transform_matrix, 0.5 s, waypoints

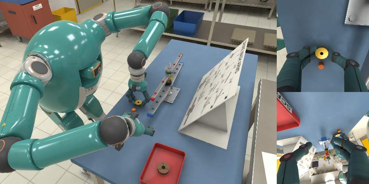R 504 -193 112, -4 72 -70, -99 8 15, 58, tips 0 -38 146, 12 37 146, -12 37 147. L 406 -10 17, 1 1 -100, 100 -3 1, 24, tips 0 20 145, 12 -21 146, -12 -22 146. Base. Camera 716 -601 663, -35 67 -66, 90 44 -4
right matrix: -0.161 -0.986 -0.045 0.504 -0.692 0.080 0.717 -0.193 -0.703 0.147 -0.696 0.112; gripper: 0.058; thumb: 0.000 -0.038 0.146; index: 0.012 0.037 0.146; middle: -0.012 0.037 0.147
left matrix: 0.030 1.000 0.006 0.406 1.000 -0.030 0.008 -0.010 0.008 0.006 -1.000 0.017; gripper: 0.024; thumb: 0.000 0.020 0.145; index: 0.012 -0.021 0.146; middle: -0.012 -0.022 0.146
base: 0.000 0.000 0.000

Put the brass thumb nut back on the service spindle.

right matrix: -0.161 -0.986 -0.045 0.505 -0.692 0.081 0.717 -0.193 -0.703 0.147 -0.696 0.112; index: 0.012 0.037 0.147; middle: -0.012 0.037 0.146
left matrix: -0.023 1.000 0.007 0.407 1.000 0.023 0.007 -0.006 0.007 0.007 -1.000 0.096; gripper: 0.009; thumb: 0.000 0.005 0.139; index: 0.012 -0.009 0.142; middle: -0.012 -0.009 0.142
